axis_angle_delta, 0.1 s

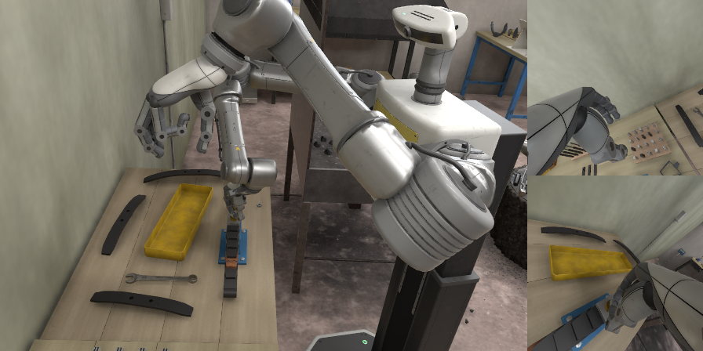R 467 -201 151, 0 0 -100, 36 -93 0, 3, tips 18 38 122, 18 66 123, 7 47 76, -11 43 68. L 620 235 624, 0 0 -100, -100 0 0, 49, tips 13 -18 134, 25 -83 135, 6 -83 135, -11 -44 71. Base. Camera 623 850 939, -19 -83 -52, -98 19 5

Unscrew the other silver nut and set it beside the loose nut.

right position: 0.1 -0.1 0.0; rotation: 0.00 0.00 1.00 30.0; gripper: 0.0; thumb: 0.1 1.1 -0.4; index: 0.2 -1.0 -0.4; middle: 0.0 0.0 -0.3; ring: 0.0 0.0 -0.3
left position: 0.0 0.0 0.0; rotation: 1.00 0.00 0.09 0.1; gripper: 4.9; thumb: 0.0 0.0 0.0; index: 0.0 0.0 0.0; middle: 0.0 0.0 0.0; ring: 0.0 0.0 0.1
base: 0.0 0.0 0.0
